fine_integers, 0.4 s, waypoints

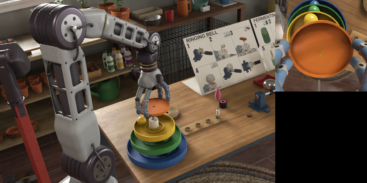R 655 20 203, 1 -1 -100, 100 -3 1, 108, tips 19 -63 147, 18 62 147, -18 62 147, -18 -63 146. Base. Camera -135 -679 835, 63 62 -48, 65 -75 -12
65497,1961,20256,22441,21864,24,10845,1875,-6257,14708,1842,6188,14687,-1842,6237,14703,-1842,-6304,14646,0,0,0

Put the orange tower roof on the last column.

63958,1670,19319,22124,22253,-112,9396,1843,-4899,14855,1842,3751,14856,-1842,3992,14949,-1842,-3799,14839,-5,5,0
